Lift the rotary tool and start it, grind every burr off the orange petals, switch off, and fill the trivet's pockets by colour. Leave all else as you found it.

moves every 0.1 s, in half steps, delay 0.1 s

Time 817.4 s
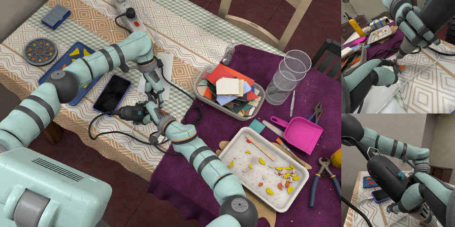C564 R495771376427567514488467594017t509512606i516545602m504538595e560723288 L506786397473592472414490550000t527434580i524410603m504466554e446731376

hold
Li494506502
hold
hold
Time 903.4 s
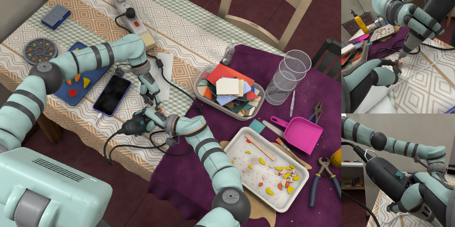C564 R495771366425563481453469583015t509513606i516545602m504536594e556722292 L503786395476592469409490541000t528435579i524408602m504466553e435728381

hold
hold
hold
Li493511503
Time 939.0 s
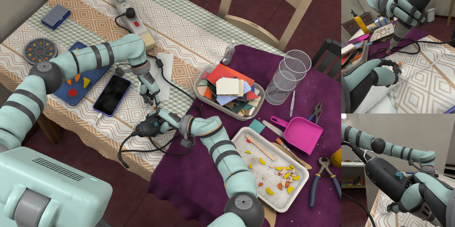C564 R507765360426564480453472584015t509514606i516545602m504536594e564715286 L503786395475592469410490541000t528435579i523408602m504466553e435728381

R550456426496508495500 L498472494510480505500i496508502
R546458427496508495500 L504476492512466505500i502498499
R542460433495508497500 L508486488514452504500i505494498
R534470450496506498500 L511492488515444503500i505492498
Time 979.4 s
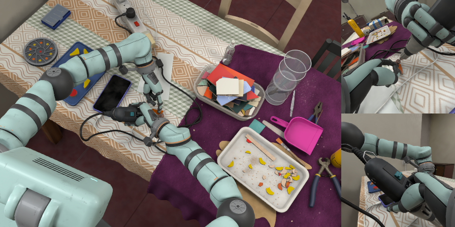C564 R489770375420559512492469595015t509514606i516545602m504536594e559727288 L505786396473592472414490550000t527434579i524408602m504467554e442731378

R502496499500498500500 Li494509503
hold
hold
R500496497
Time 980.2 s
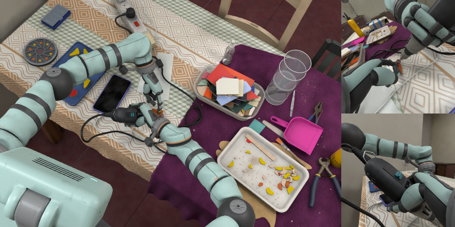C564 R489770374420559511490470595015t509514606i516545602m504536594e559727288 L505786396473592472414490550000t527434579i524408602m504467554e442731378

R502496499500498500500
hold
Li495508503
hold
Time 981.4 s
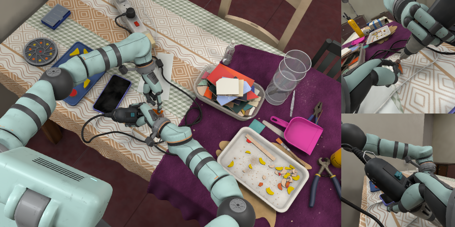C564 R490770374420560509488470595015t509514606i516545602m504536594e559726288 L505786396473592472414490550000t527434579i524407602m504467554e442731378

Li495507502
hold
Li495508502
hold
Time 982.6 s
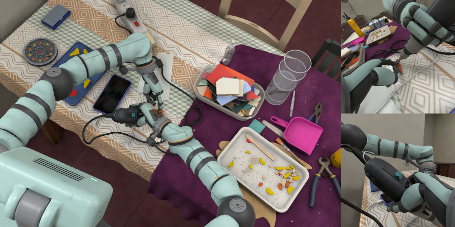C564 R490770374420559508488470595015t509514606i516545602m504536594e559726288 L505786396473592472414490550000t527434579i524407601m504467554e442731378

Li495509503
R502496499
hold
hold
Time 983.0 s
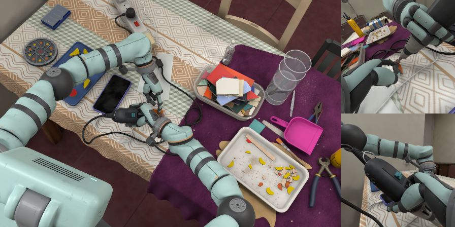C564 R490770374420559508488470595015t509514606i516545602m504536594e559726288 L505786396473592472414490550000t527434579i524407602m504467554e442731378

hold
R502496499502498499500 Li495510503
hold
R502496499500498500500
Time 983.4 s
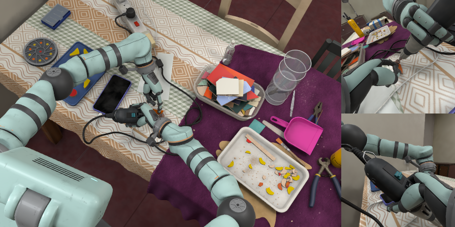C564 R490770374420559508487469594015t509514606i516545602m504536594e559726288 L505786396473592472414490550000t527434579i524407602m504467554e442731378

R503496497
R502496499500498500500
hold
hold
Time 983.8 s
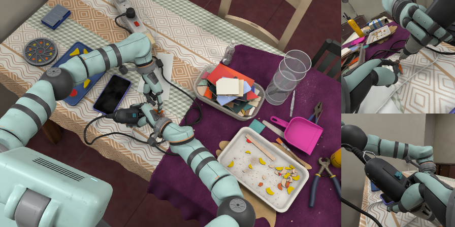C564 R490770374420559507486469594015t509514606i516545602m504536594e559726288 L505786396473592472414490550000t527434579i524408602m504467554e442731378

hold
hold
hold
hold
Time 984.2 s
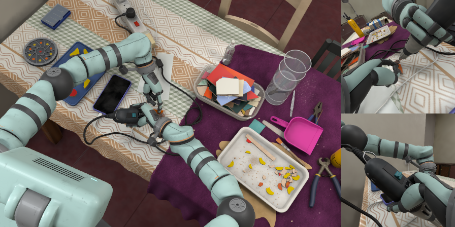C564 R490770374420559507486469594015t509514606i516545602m504536594e559726288 L505786396473592472414490550000t527434579i524408602m504467554e442731378

hold
hold
hold
Li495510504
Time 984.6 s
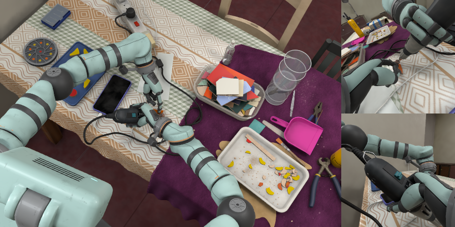C564 R490770374420559507486469594015t509514606i516545602m504536594e559726288 L505786396473592472414490550000t527434579i524408602m504467554e442731378

hold
R502496499
Li495508503
Li495509503
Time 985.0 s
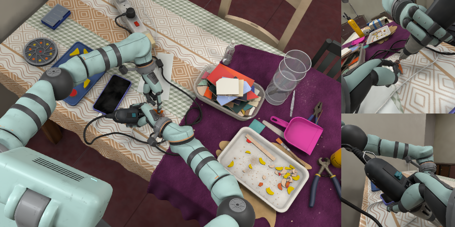C564 R490770374420559507486469594015t509514606i516545602m504536594e559726288 L505786396473592472414490550000t527434579i524408603m504467554e442731378

Li495509502
hold
Li495508502
hold
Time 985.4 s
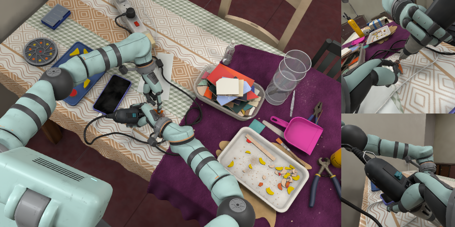C564 R490770374420559507486469594015t509514606i516545602m504536594e559726288 L505786396473592472414490550000t527434579i524408602m504467554e442731378

Li495509502
hold
hold
hold
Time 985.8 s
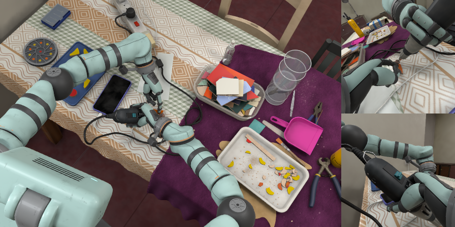C564 R490770374420559507486469594015t509514606i516545602m504536594e559726288 L505786396473592472414490550000t527434579i524408602m504467554e442731378

hold
Li495510503
hold
hold
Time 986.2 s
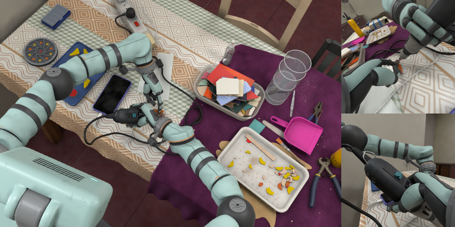C564 R490770374420559507486469594015t509514606i516545602m504536594e559726288 L505786396473592472414490550000t527434579i524408602m504467554e442731378

R503496500
R503496500499498498500
hold
hold
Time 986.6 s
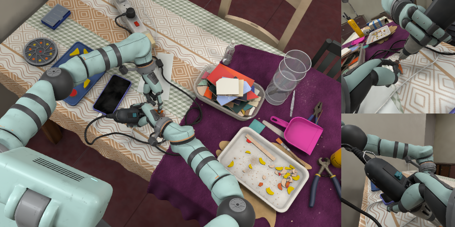C564 R491770374420559507486470594015t509514606i516545602m504536594e559725289 L505786396473592472414490550000t527434579i524408602m504467554e442731378

hold
hold
hold
Li495510504
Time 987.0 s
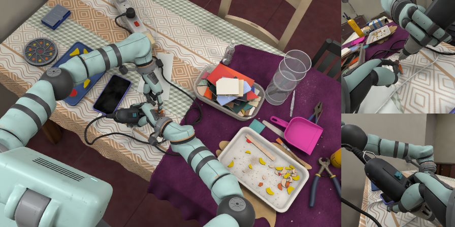C564 R491770374420560506485470594015t509514606i516545602m504536594e559725289 L505786396473592472414490550000t527434579i524408602m504467554e442731378

hold
R502496499500498500500
hold
Li495511503
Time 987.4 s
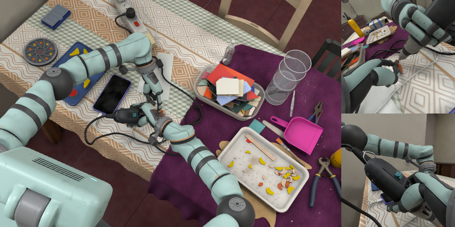C564 R491770374420559506485470594015t509514606i516545602m504536594e559725289 L505786396473592472414490550000t527434579i524408603m504467554e442731378

hold
hold
hold
R502496499502498499500
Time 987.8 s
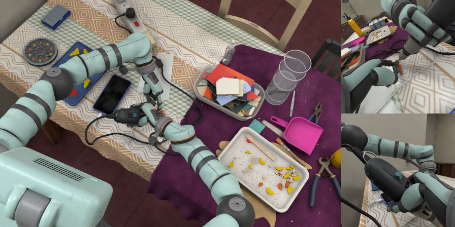C564 R491770374420559506485470594015t509514606i516545602m504536594e559725289 L505786396473592472414490550000t527434579i524408603m504467554e442731378

Li496510502
R500496497500498500500
R502496496 Li496508502
R502494499500498500500 Li495509502
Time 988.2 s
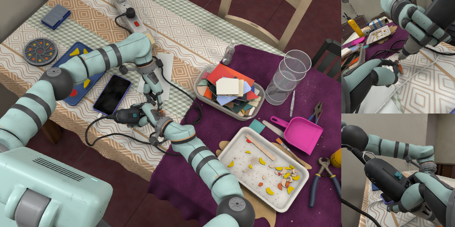C564 R491770373420559505484469594015t509514606i516545602m504536594e559725289 L505786396473592472414490550000t527434579i524408602m504467554e442731378

R502494499
R500496497500498500500
Li495510503
R502496499499498498500
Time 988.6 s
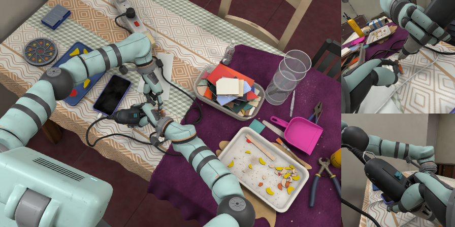C564 R491770373420559505483469594015t509514606i516545602m504536594e559725289 L505786396473592472414490550000t527434579i524408601m504467554e442731378

Li495511503
R500496497500498500500
R500496497
hold
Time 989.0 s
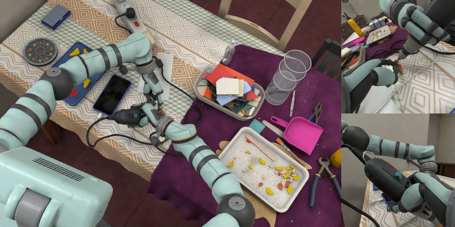C564 R491770373420559503482470593015t509514606i516545602m504536594e558725289 L505786396473592472414490550000t527434579i525408602m504467554e442731378

R502496499
R502496499500498500500
Li494511504
hold
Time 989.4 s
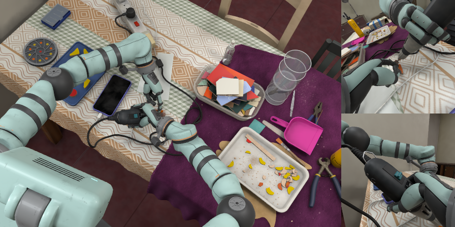C564 R491770373419559503481469593015t509514606i516545602m504536594e558725289 L505786396473592472414490550000t527434579i524408602m504467554e442731378

Li494510504
R502496499499498498500
Li495509503
R502496499500498500500 Li494511503
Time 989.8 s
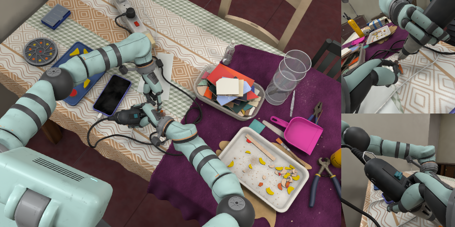C564 R492770373420560502480470593015t509514606i516545602m504536594e558724289 L505786396473592472414490550000t527434579i524408603m504467554e442731378

hold
hold
R500496497500498500500 Li494511502
hold
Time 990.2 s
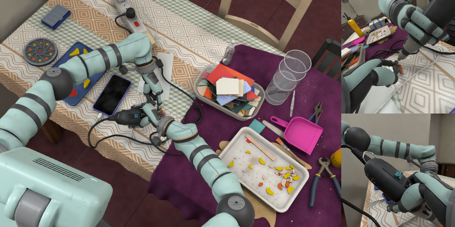C564 R492770373419559502480470593015t509514606i516545602m504536594e558724289 L505786396473592472414490550000t527434579i524409603m504467554e442731378

R502496499 Li494509502
R502496499502498499500e499508498 Li495508502
hold
R502496499500498500500
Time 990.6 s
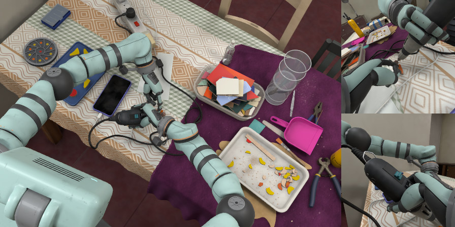C564 R492770372420559501479469593015t509514606i516545602m504536594e558726289 L505786396473592472414490550000t527434579i524409602m504467554e442731378

Li494508502
hold
Li494508502
R502494499499498498500
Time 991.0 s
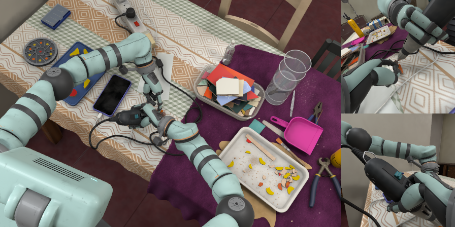C564 R492770372419559501478469593015t509514606i516545602m504536594e558726289 L505786396473592472414490550000t527434579i524408602m504467554e442731378

hold
R502496499500498500500
hold
Li494509503
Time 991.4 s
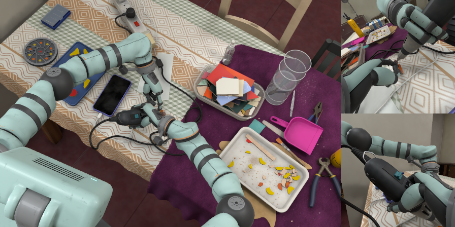C564 R492770372420559499477470592015t509514606i516545602m504536594e558725289 L505786396473592472414490550000t527434579i524408602m504467554e442731378

R500496497
R500496497500498500500
R502496499 Li494508503
hold
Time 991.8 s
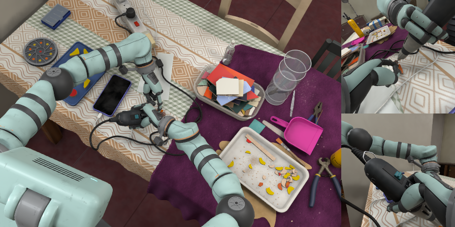C564 R492770372419559499476470592015t509514606i516545602m504536594e558725289 L505786396473592472414490550000t527434579i524408602m504467554e442731378

R502496499
R502496499500498500500
hold
Li495507502
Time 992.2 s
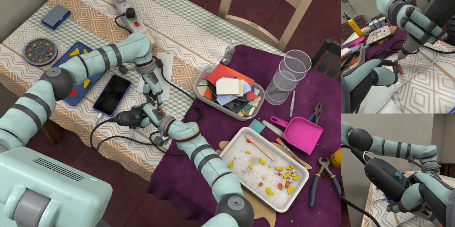C564 R492770372419559499476470592015t509514606i516545602m504536594e558725289 L505786396473592472414490550000t527434579i524408602m504467554e442731378

R500496497
hold
hold
hold
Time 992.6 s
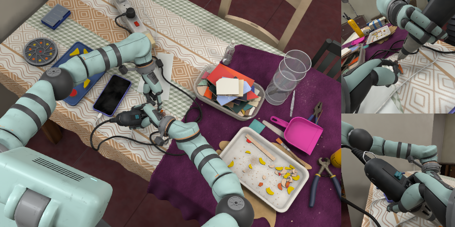C564 R492770372419559498476470592015t509514606i516545602m504536594e558725289 L505786396473592472414490550000t527434579i524408602m504467554e442731378

R502496499502498499500
R503496497502496499500
R503494497500496500500
R503494497499496498500
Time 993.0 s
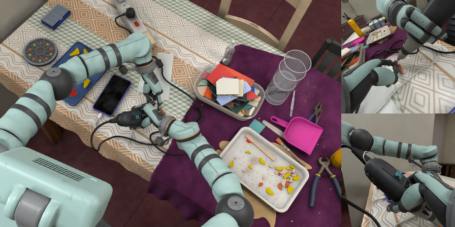C564 R493770372420559497474469592015t509514606i516545602m504536594e558725289 L505786396473592472414490550000t527434579i524408602m504467554e442731378

R503496497499496498500
R503496497
R503496497500498500500
hold
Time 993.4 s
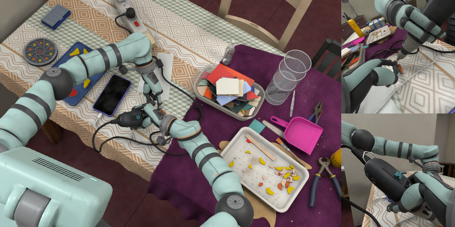C564 R493770371420560495472470591015t509514606i516545602m504536594e558724290 L505786396473592472414490550000t527434579i524408602m504467554e442731378

R502496499500498500500
Li495508502
hold
hold
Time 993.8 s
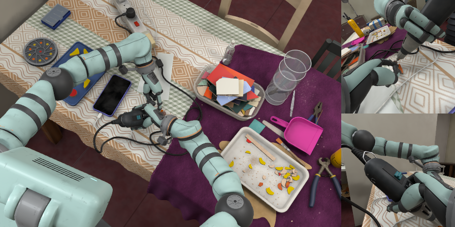C564 R493770371420559495472470591015t509514606i516545602m504536594e558724290 L505786396473592472414490550000t527434579i524408602m504467554e442731378

R502496499500498500500
hold
R500496497
hold
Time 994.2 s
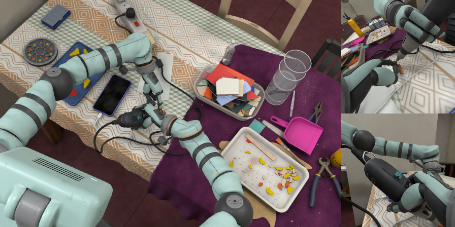C564 R493770371420559494471470591015t509514606i516545602m504536594e557724290 L505786396473592472414490550000t527434579i524408602m504467554e442731378

R502496499500498500500
hold
R502496499
hold
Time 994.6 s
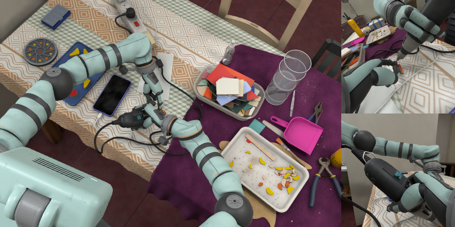C564 R493770371420559494470470591015t509514606i516545602m504536594e557724290 L505786396473592472414490550000t527434579i524408602m504467554e442731378

hold
R502496499500498500500
hold
hold
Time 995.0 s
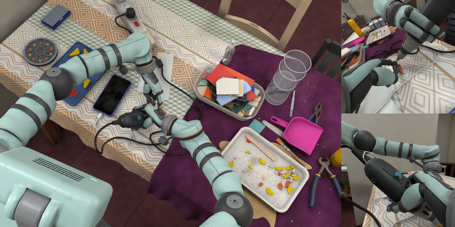C564 R494770371420559493470470590015t509514606i516545602m504536594e557725290 L505786396473592472414490550000t527434579i524408602m504467554e442731378

R500494497502498499500
hold
hold
R502496499
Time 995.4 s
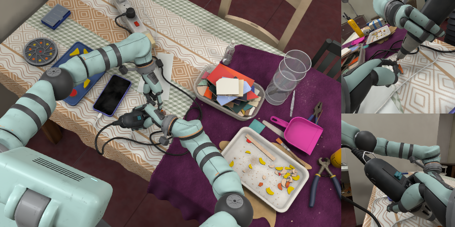C564 R493770370420559493469469590015t509514606i516545602m504536594e557724290 L505786396473592472414490550000t527434579i524408602m504467554e442731378

R502496499499498498500
hold
Li494508503
hold
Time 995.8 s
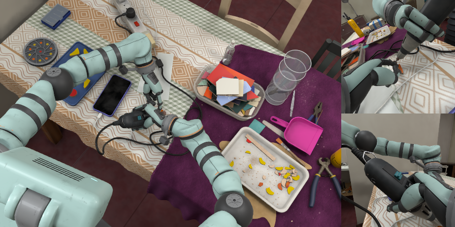C564 R494770370420560492468470590015t509514606i516545602m504536594e557724290 L505786396473592472414490550000t527434579i524408602m504467554e442731378

R502496499
hold
hold
hold
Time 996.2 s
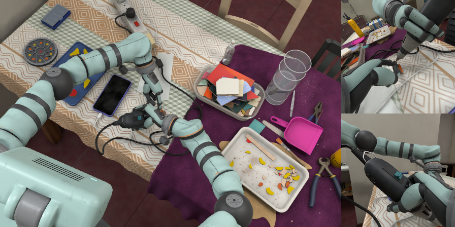C564 R494770370420560492468470590015t509514606i516545602m504536594e557724290 L505786396473592472414490550000t527434579i524408602m504467554e442731378

hold
hold
hold
R502496499500498500500
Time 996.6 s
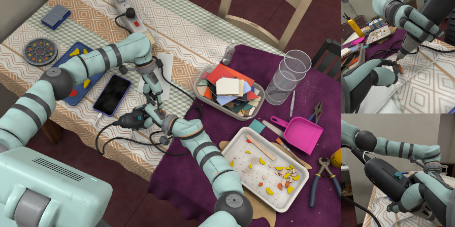C564 R494770370420560492468470590015t509514606i516545602m504536594e557724290 L505786396473592472414490550000t527434579i524408602m504467554e442731378

hold
Li495508502
hold
R500496500
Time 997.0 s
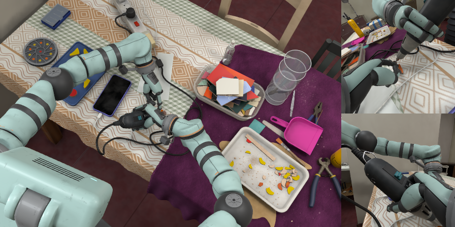C564 R494770370420560491468470590015t509514606i516545602m504536594e557724291 L505786396473592472414490550000t527434579i524408602m504467554e442731378

hold
hold
hold
hold
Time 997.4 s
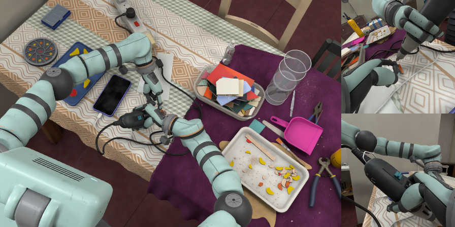C564 R494770371420560491468470590015t509514606i516545602m504536593e557724291 L505786396473592472414490550000t527434579i524408602m504467554e442731378

R502496499
hold
hold
hold
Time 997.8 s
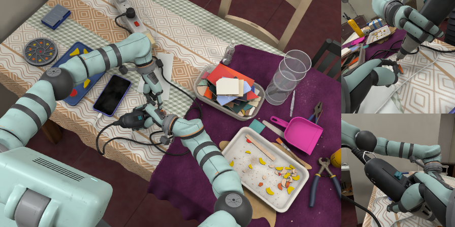C564 R494770371420560491468470590015t509514606i516545602m504536593e557724291 L505786396473592472414490550000t527434579i524408602m504467554e442731378

hold
Li495508503
hold
hold
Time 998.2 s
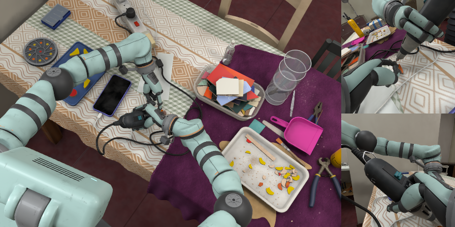C564 R494770371420560491468470590015t509514606i516545602m504536593e557724291 L505786396473592472414490550000t527434579i524408602m504467554e442731378

hold
hold
R501496502
hold
